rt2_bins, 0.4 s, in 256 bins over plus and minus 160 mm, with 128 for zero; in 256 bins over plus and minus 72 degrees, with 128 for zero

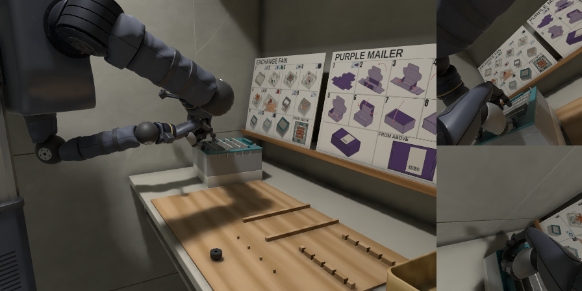R 581 40 941, 0 0 -100, 94 33 0, 17, tips 15 32 124, 24 62 125, 6 65 125, -10 40 59, -21 40 54. L 524 -83 945, 70 -21 -69, -66 19 -73, 11, tips 15 -29 123, 15 -66 125, 6 -44 74, -10 -40 66, -21 -40 59. Base. Camera -275 -886 1189, 71 67 -22, 69 -73 -3

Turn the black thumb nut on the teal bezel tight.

0 128 128 129 128 128 126 194 128 119 130 129 134 129 128 135 130 128 128 129 128 128 129 128 128 128 128 128 128 168 128 128 128 128 128 128 128 128 128 128 128 128 128 128 128 128 128 128
